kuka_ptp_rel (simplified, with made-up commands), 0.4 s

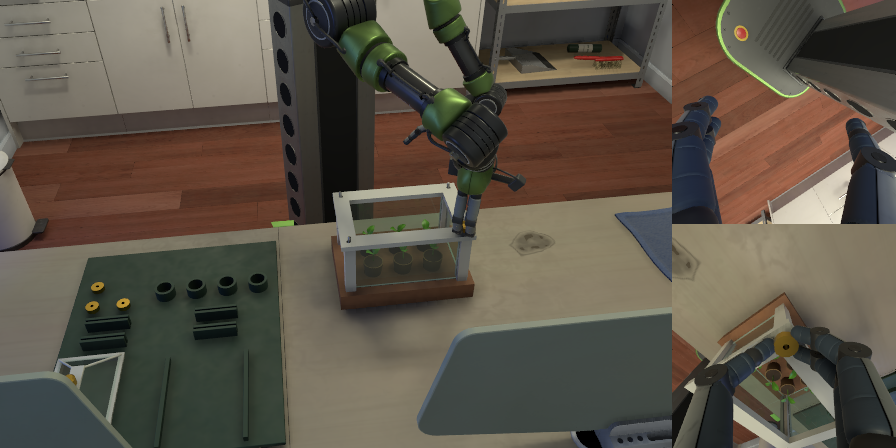R joints -6 27 53 34 -100 61, 570 -109 926, 0 -2 -100, 58 -81 2, 15, tips 0 -16 145, 12 15 146, -12 16 146. L joints 34 -10 45 0 -95 0, 78 217 704, -28 -20 -94, -77 -53 34, 126, tips 0 75 145, 12 -74 147, -12 -74 147. Torso joints 825. Base. Camera 1199 -756 1640, -67 39 -63, 52 85 -3

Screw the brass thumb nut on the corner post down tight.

R: PTP_REL {A1 -0.31, A2 -10.47, A3 15.26, A4 0.27, A5 25.25, A6 38.64}
R: GRIP(0.4)
